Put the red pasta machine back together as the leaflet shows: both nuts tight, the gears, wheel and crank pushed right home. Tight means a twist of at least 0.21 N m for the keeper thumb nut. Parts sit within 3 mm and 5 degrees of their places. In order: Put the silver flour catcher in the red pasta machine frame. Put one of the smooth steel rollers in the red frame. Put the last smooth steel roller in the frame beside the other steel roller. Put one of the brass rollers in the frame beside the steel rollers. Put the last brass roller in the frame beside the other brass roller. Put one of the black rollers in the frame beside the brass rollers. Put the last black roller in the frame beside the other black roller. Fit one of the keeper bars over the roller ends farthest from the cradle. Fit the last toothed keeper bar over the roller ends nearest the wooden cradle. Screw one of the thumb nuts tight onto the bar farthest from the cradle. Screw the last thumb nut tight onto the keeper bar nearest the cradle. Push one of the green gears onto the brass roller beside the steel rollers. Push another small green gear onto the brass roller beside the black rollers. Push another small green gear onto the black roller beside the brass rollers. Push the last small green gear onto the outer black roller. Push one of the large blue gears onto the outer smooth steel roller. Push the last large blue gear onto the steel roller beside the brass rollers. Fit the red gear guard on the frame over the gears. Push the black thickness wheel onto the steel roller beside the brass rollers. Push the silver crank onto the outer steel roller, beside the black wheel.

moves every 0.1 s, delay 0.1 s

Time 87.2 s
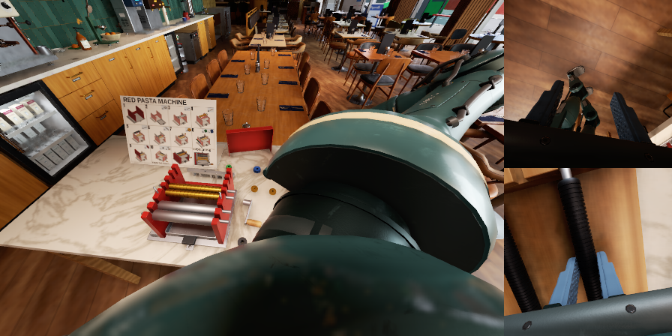C545 R565635365511599502503502400023e593526324 L394579177500600500466500594061e433541115 E445546

R500494500e505500493
R500483500
R496473499
R489467498
R478465496500501500500
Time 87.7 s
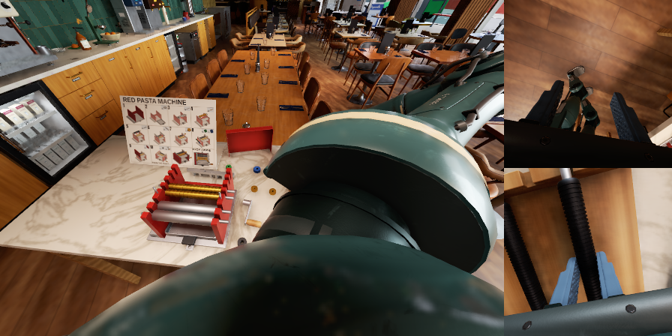C545 R564629365511599502503502400023e595524320 L394579177500600500466500594061e433541115 E445546

R465464494500502500500
R454463492e498502504
R450462491500501500500e496507509
R450462491500502500500e494510514
R450462491
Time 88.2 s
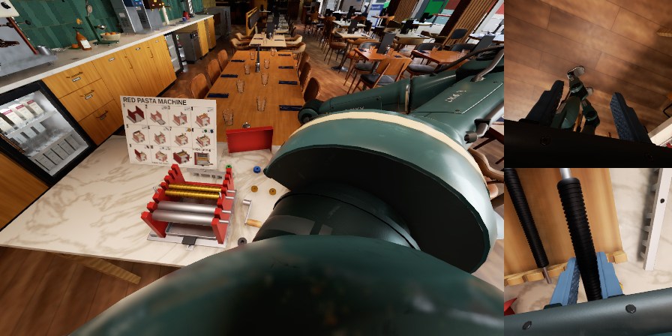C545 R546609361512599502501502400023e595523320 L394579177500600500466500594061e433541115 E445546

R448466490500502501500
R445474489
R442484489500501500500
R439493489500501500500
R438499488500502500500
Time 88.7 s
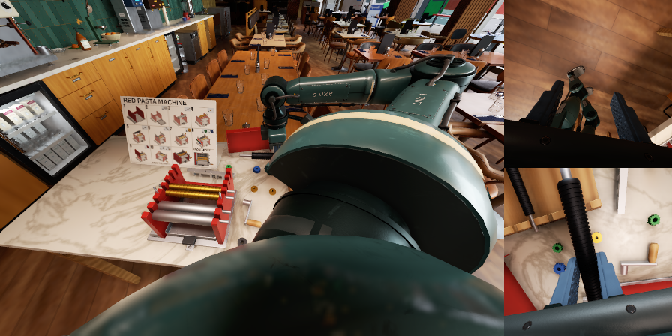C545 R517594355512599501497502400023e584531336 L394580177500600500466500594061e433541115 E445546

R438500488
R439499488500501500500
R439498487500501500500
R439499487500502500500e437516518
R438499487
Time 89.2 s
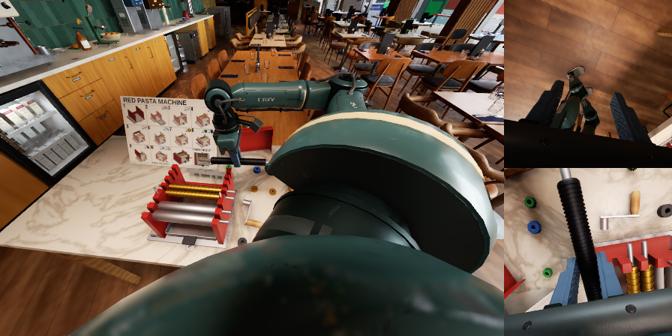C545 R488594349512599500494501400023e553544354 L394580177500600500466500594061e433541115 E445546

R441499488501501501500
R445499488501501501500
R459503491
R477509495500501500500
R492510499
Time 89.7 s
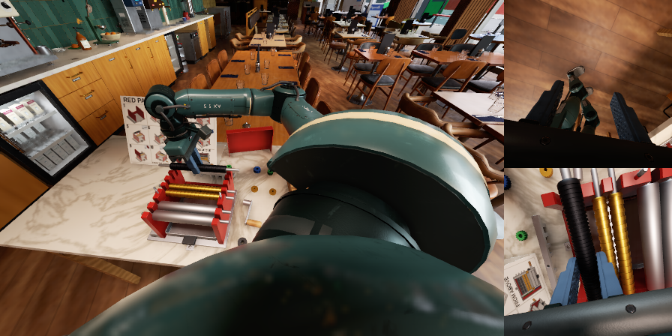C545 R455595341512599500491501400023e522550356 L394580177500600500466500594061e434541115 E445546

hold
hold
hold
hold
R499502500500500503500
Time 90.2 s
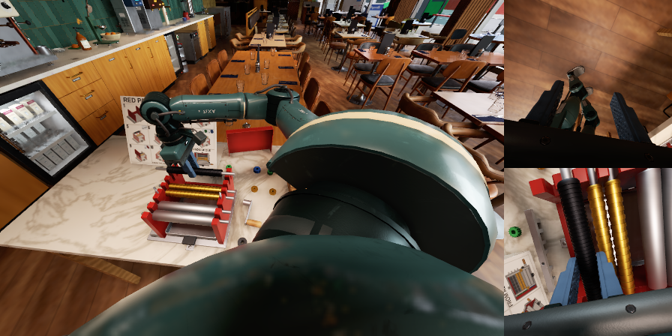C545 R453598341512599500490501400023e520551356 L394579177500600500466500594061e433541115 E445546

R499505501500500505500
R500507501500500504500
R500506500500500503500
R502504499
R505500499
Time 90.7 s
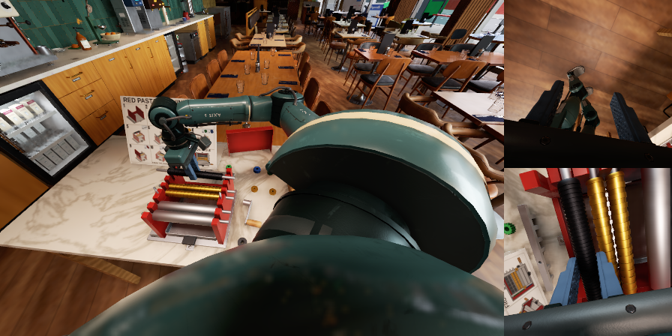C545 R453602341505600499490500400023e524552356 L394579177500600500466500594061e433541115 E445546

R506498499
R506498499500500499500
R505500499500500496500
R505502499499500494500
R503502499499500494500
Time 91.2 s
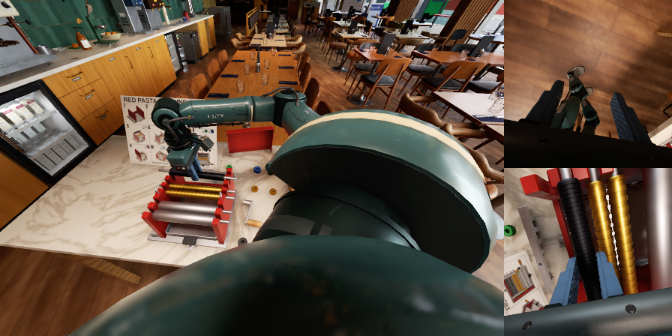C545 R454602341507600500490500400023e525552356 L394580177500600500466500594061e434541115 E445546

R501501500
R500503499498500498500
R501505499495500500500
R501505499489500501500
R501505499484500502500
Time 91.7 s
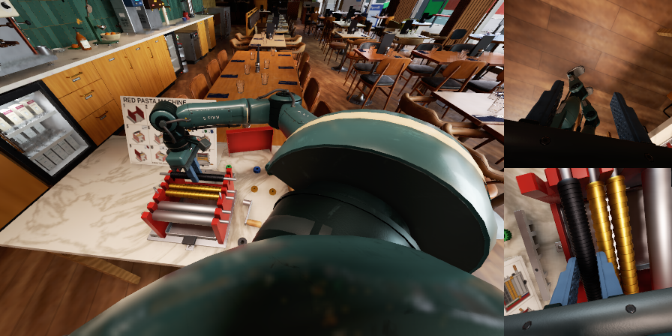C545 R454605341510599494490495401023e523554356 L394580177500600500466500594061e434541115 E445546

R501505498480499502500
R501504498478499502500
R501504498478499502500
R501504498478500503500
R500504497479500503500
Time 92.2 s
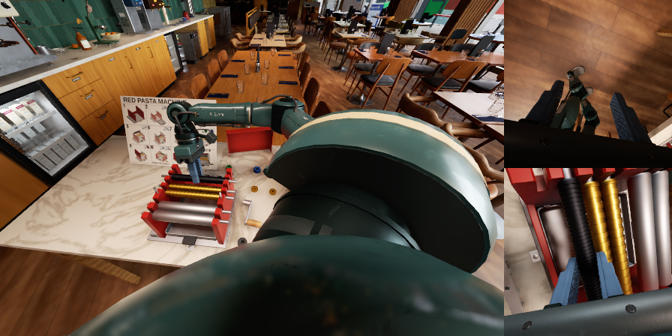C545 R454608341507590458492458410023e525557355 L394580177500600500466500594061e434541115 E445546

R500504498480499502500
R500504498484499501500
R500504498489499501500
R500503498494500501500
R501503499
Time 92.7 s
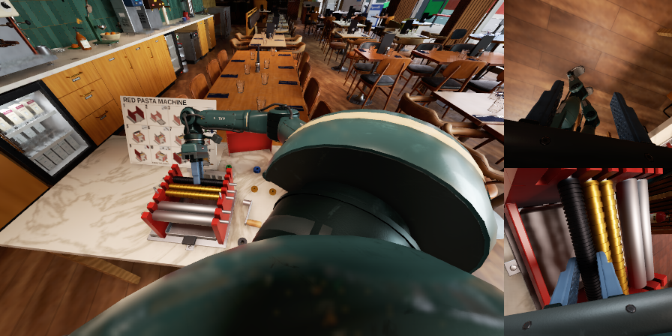C545 R454611341505575434495434425023e522562353 L394579177500600500466500594061e434541115 E445546

hold
hold
hold
R500498500500500500500
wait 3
R500500500500500500510
R500500500500500500507
hold
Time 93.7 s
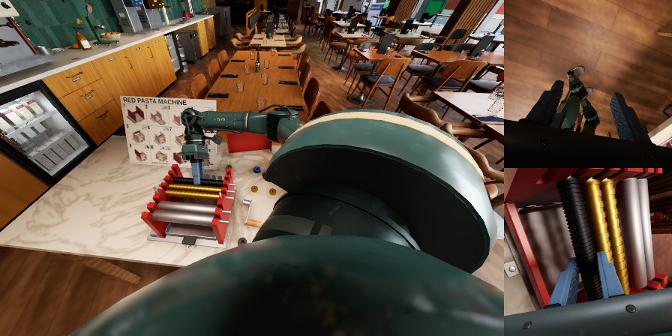C545 R453611341505574433494433426029e522563353 L394579177500600500466500594061e433541115 E445546

hold
R501498502
R501491506501499500500
R502483509507499500500
R502475508520499498500
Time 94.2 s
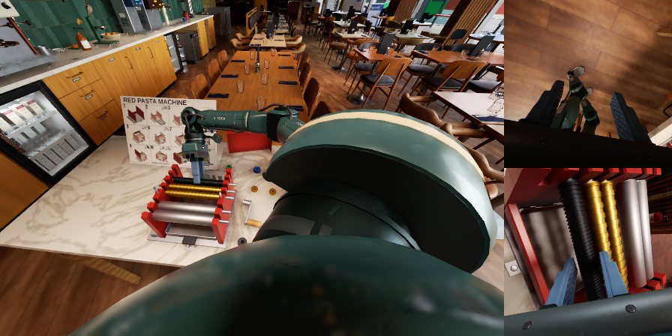C545 R454611341505574433494434426030e522562353 L394580177500600500466500594061e433541115 E445546

R510474508528499497500
R527479512524499497500
R543488518516499498500
R553495522510499499500
R557499523506498499500
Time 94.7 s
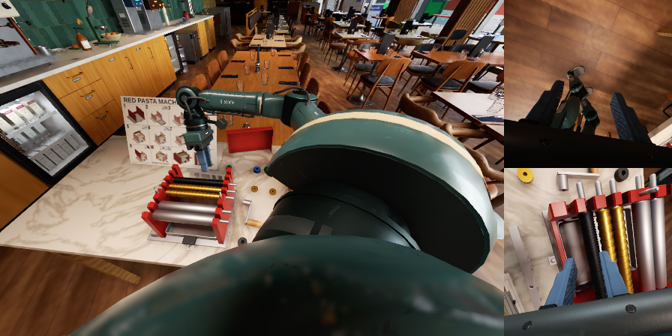C545 R462599347508593464494464407030e535552357 L394580177500600500466500594061e434541115 E445546

R557500522505498499500
R557499522505498499503
R557499522504499499500
R557500522504499499500
R557501522505498500500
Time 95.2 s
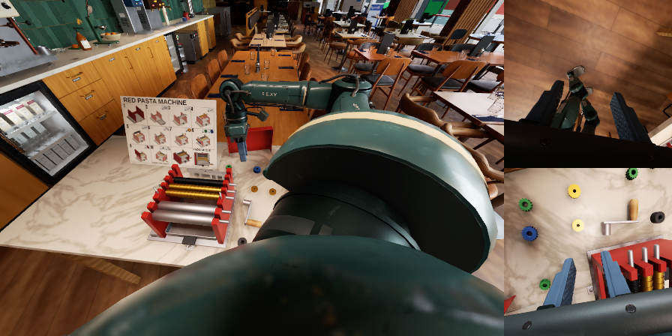C545 R495599361510597477496477403033e561543351 L394580177500600500466500594061e433541115 E445546

R557503522505498499500
R556508522505498499500
R555514522505499499500
R555519521505499499500e522486480
R554522520505498499500e517488483
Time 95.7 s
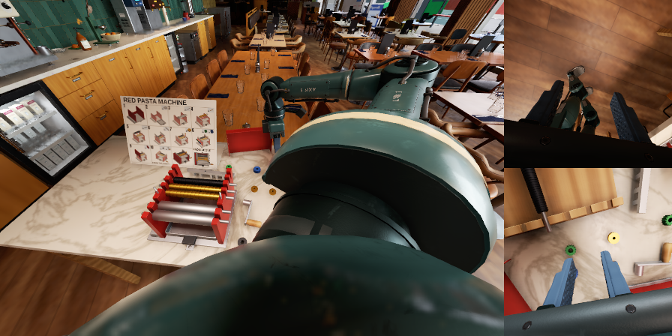C545 R525603373512598487499487401033e580531340 L394580177500600500466500594061e433541115 E445546

R552523520506498499500e513490486
R551523520506499499500
R548521519505499500500
R543518516504498499500
R531513512503499499500
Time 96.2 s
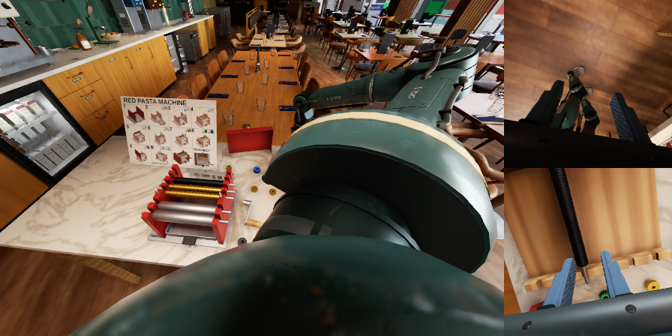C545 R553615385513599497501496400033e586526333 L394580177500600500466500594061e433541115 E445546

R519508508503500500500
R509504503
hold
hold
hold
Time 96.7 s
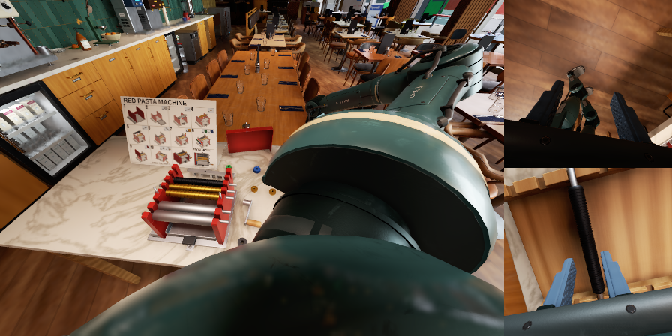C545 R563620388514599501502500400033e587525332 L394580177500600500466500594061e433541115 E445546

hold
R501511499501499500500
R503522499502499501500
R503526500
R503525500501500500500
R503523500
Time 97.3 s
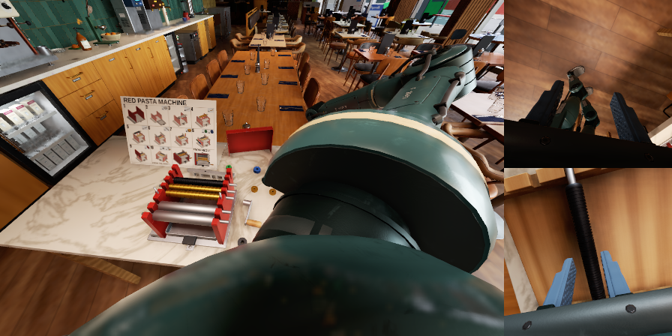C545 R563627388513599502503502400033e585527334 L394580177500600500466500594061e433541115 E445546

R503519500
R502511501
hold
R500500500
hold
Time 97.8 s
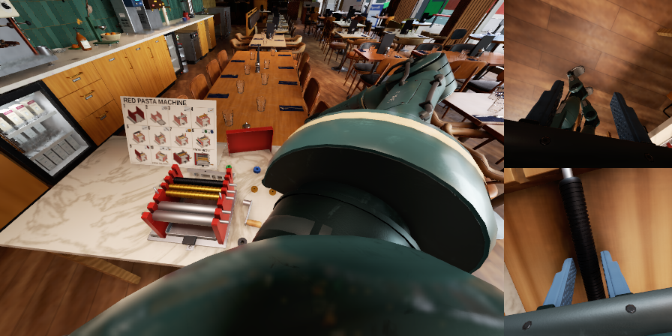C545 R564635388513599503503502400033e582530337 L394580177500600500466500594061e433541115 E445546

R500500500500500500467
hold
hold
hold
R500498500
R500489500
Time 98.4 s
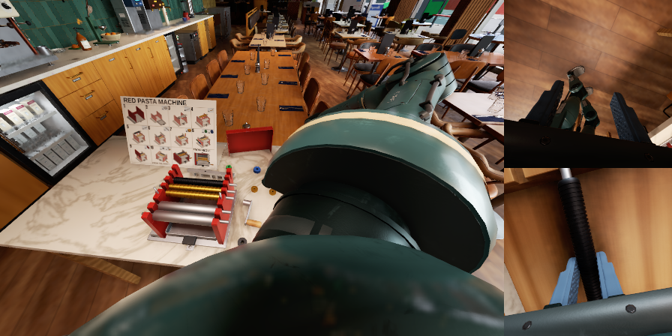C545 R564635388513599503503502400023e582530337 L394580177500600500466500594061e433541115 E445546

R499478500
R496469499
R492463497500501500500e511489486
R484457495e512492485
R477452493500501501500e510491486
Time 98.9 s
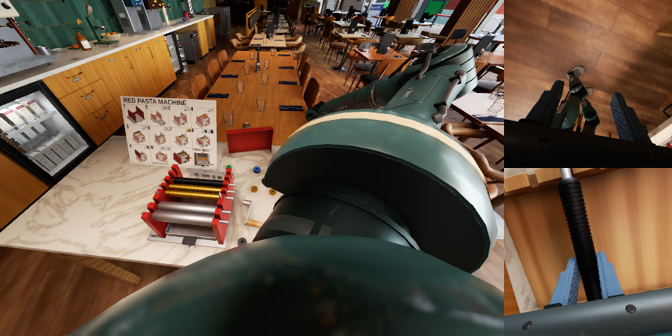C545 R563624387513599503503502400023e586525332 L394580177500600500466500594061e433541115 E445546

R471449491500502501500
R467450488
R460457486499502500500
R453468484
R446482482500502501500
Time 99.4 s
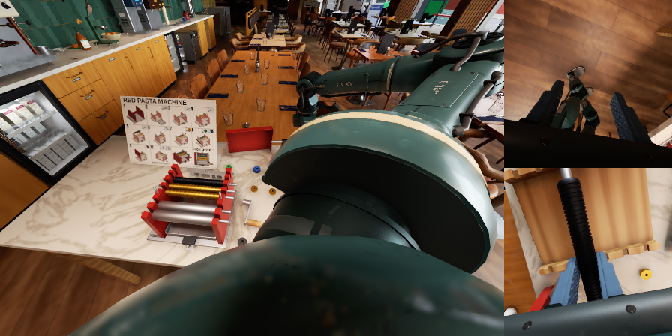C545 R547598382513599502500502400023e589521328 L394579177500600500466500594061e433541115 E445546

R442493481
R441498480500501500500
R441499480500501500500
R442499480500501500500
R442499479500501500500
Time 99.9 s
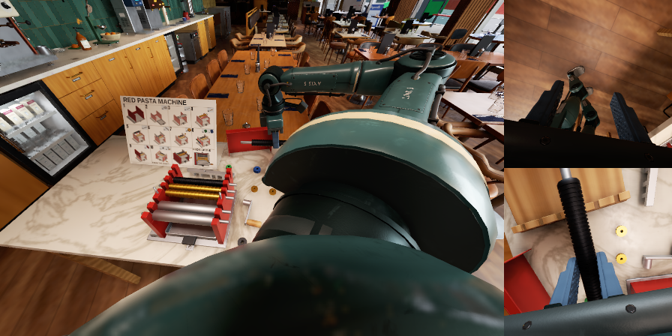C545 R517594371512599501497502400023e579530340 L394579177500600500466500594061e433541115 E445546

R442499479500502501500
R442499479e454528523
R442499480500501500500e448525520
R442498480500501500500e444523516
R442499479e443520511
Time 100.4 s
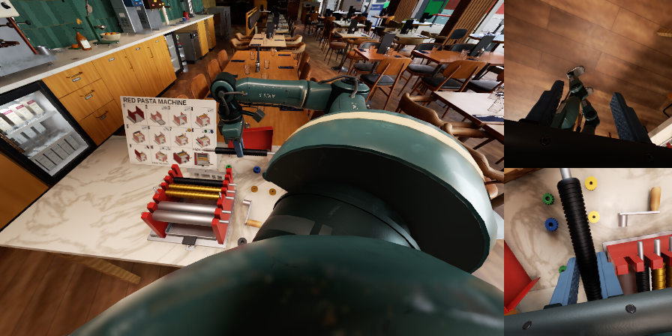C545 R486594359512599500493501400023e555546353 L394580177500600500466500594061e433541115 E445546

R443499479500501501500e443512507
R447499481500502501500e448501504
R453500483e453495501
R470505489e470498499
R487510495e488502499
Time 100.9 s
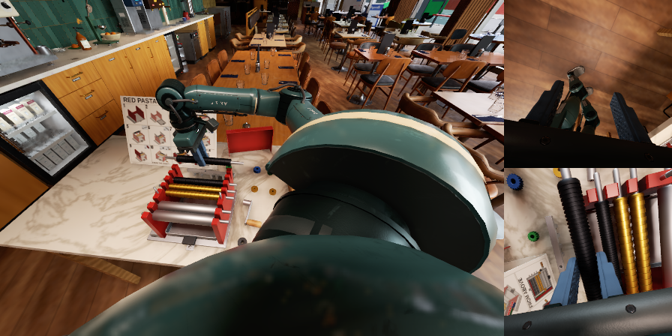C545 R460594350511599499491500400023e526551356 L394579177500600500466500594061e434541115 E445546

R497508499e499501500
hold
hold
hold
R499502500500500501500
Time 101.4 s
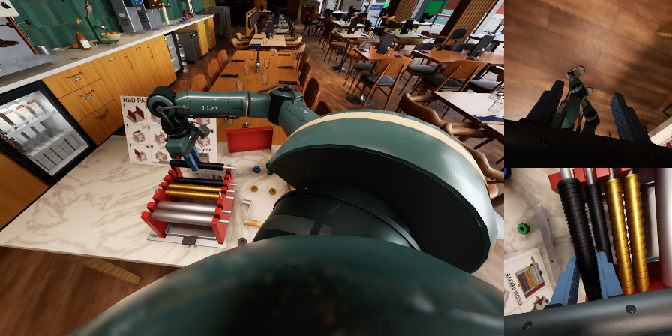C545 R454598347511599499491500400023e522551356 L394579177500600500466500594061e433541115 E445546

R498506500501500503500
R498508500501500503500
R500506500500500503500
R503503500
R505500500
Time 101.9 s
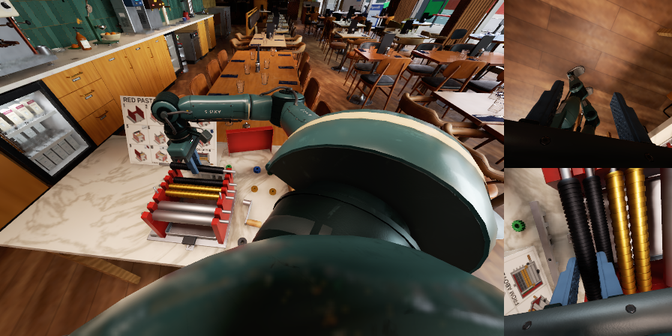C545 R453601348506600499491500400023e524552356 L394579177500600500466500594061e433541115 E445546

R506499499
R505498499500500499500
R504500499500500497500
R504501499499500494500
R502502499
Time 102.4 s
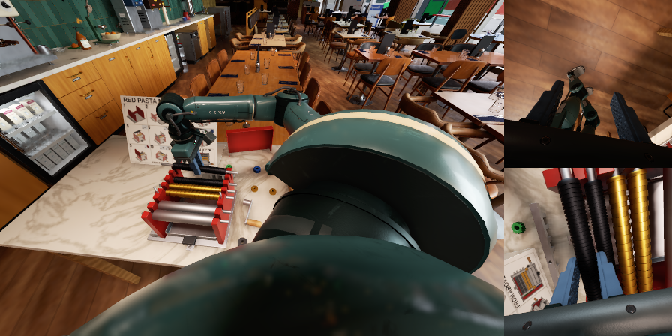C545 R455602348506600500491500400023e526553356 L394579177500600500466500594061e434541115 E445546

R500501499
R499502499497500499500
R500504500493500500500
R500505500487500501500
R500504499482500502500
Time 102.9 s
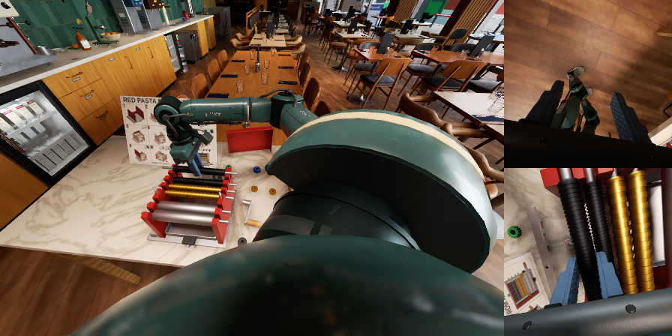C545 R454604347510599494491495401023e524554356 L394579177500600500466500594061e433541115 E445546

R500504498477500502500
R500503498474500502500
R500503498473500503500
R500503498473500503500
R499504498475500503500
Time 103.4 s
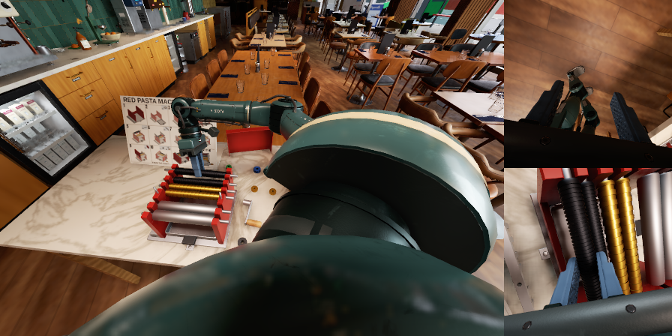C545 R454607347507588453493454412023e524558355 L394579177500600500466500594061e433541115 E445546

R499504498477500503500
R500503499481500502500
R500504499487500501500
R500503499493501501500
R500503499
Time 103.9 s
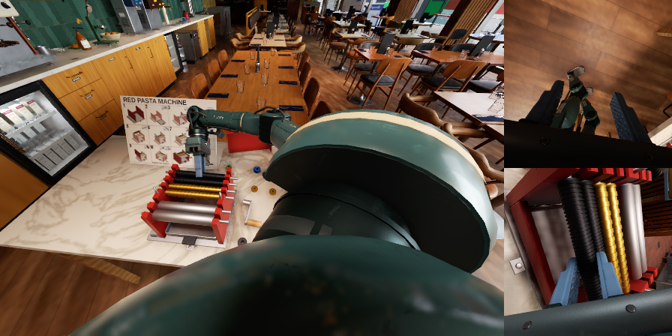C545 R454610347505564424496424436023e516564352 L394579177500600500466500594061e433541115 E445546

hold
hold
R500499500500500500500
hold
hold
R500498500
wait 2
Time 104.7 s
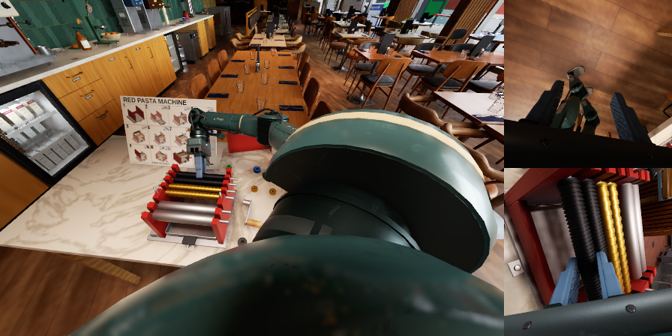C545 R454611347505562422496422437023e515565351 L394579177500600500466500594061e433541115 E445546

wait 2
R500499500499500500510
R500500500500500500507
hold
R501498504
R501493509501500500500
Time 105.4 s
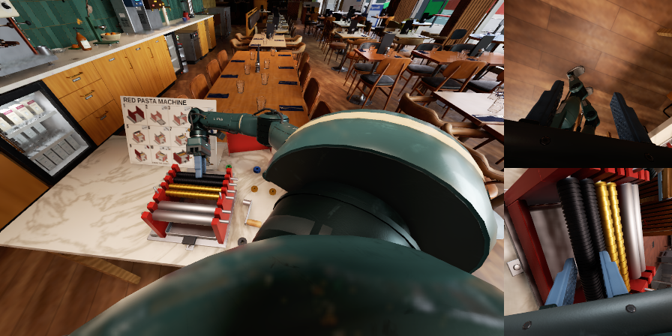C545 R454611347505563422496422437030e515565352 L394579177500600500466500594061e433541115 E445546

R501486510510500499500
R501481507522499498500
R500482507530500497500
R497488512533501497505
R494504524532502498500
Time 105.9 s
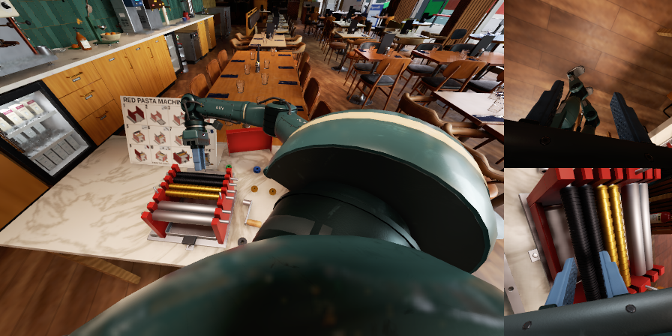C545 R454604351506582442494443418030e521558355 L394579177500600500466500594061e433541115 E445546

R491524537528504500503
R490534542523505502500
R491534540521505503500
R493527532517504503500
R494518523512502502500
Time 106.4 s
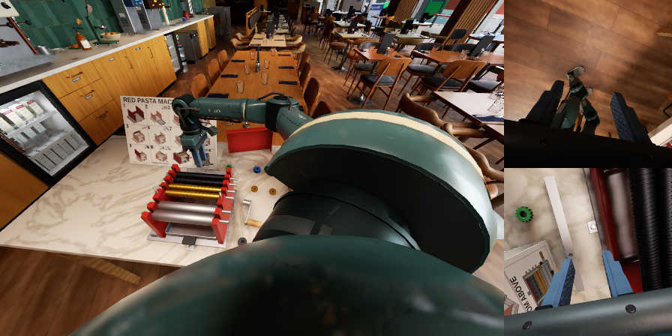C545 R449614369502599488487488402036e521556355 L394579177500600500466500594061e433541115 E445546

R497511514507501501500
hold
hold
R500500500501500500500
hold
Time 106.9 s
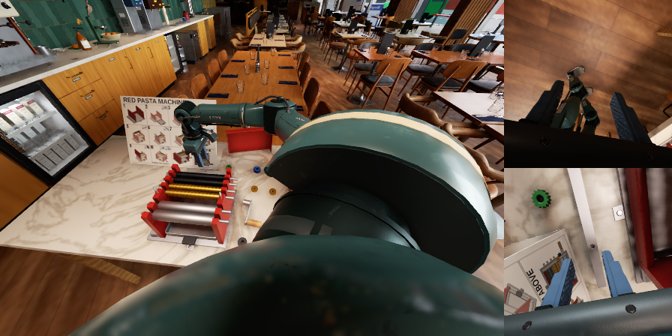C545 R448619376500600499484499401036e520557355 L394579177500600500466500594061e433541115 E445546

hold
R501506497
R502516494500499500497
R502524494
R501525496500499500500
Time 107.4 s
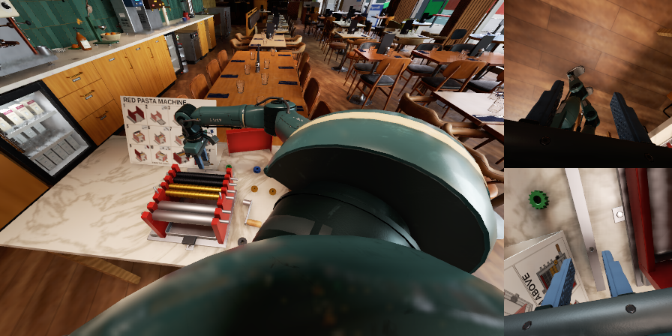C545 R448622375500600500485500401036e520559354 L394579177500600500466500594061e433541115 E445546

R501524497500499500495
R500521499
R500515500
hold
hold
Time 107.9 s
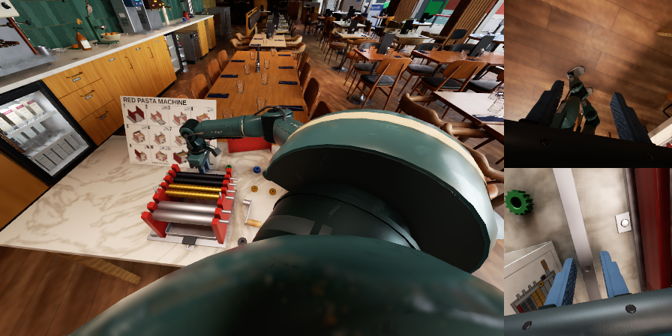C545 R448634373500600500486500401031e519563353 L394579177500600500466500594061e433541115 E445546

hold
hold
R500500500500500500468
hold
hold
hold
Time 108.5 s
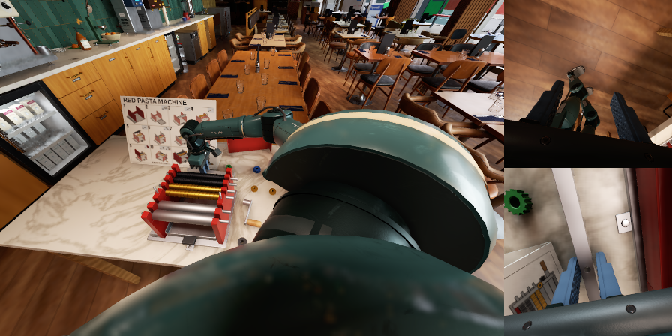C545 R448634373500600500486500401017e519563353 L394579177500600500466500594061e433541115 E445546

hold
hold
R500498500
R500489500
R499478500
R498470499500497500500
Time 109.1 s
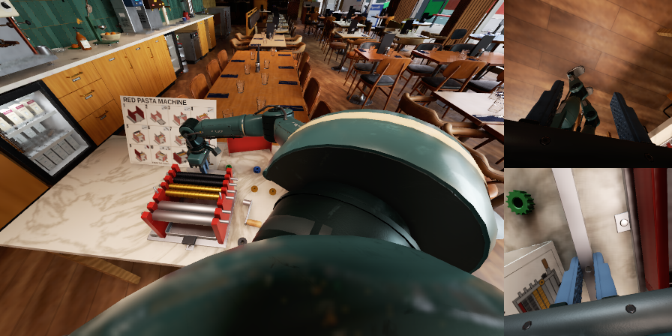C545 R448631373500600500486500401015e519563353 L394579177500600500466500594061e433541115 E445546

R497464498499491500500
R494456495499483500500
R492450493499476500500
R490447492499472501500
R489445491499471501500
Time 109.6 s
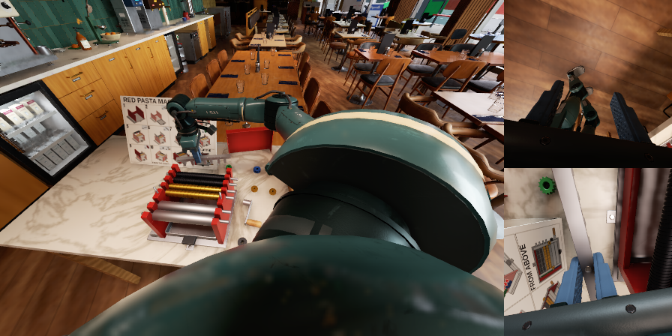C545 R446609371500600500515501401015e520555355 L394579177500600500466500594061e433541115 E445546

R489445490499470500500
R488449486499469500500
R485463474499468500500
R481477462499468501500
R478490454500469501500
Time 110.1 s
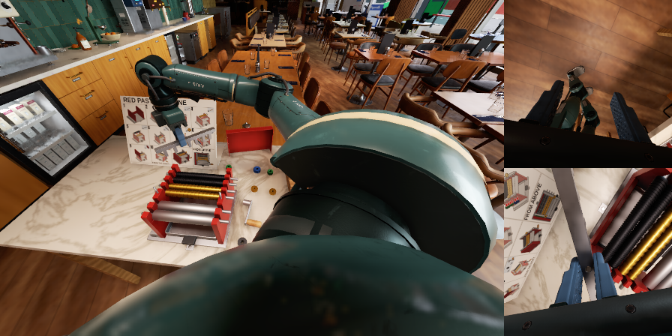C545 R439584361499600500567501426015e514545356 L394579177500600500466500594061e433541115 E445546

R478498450500470500500
R481505447500471500500
R484508448500471501500
R488512453500473501500
R492513461500478500500
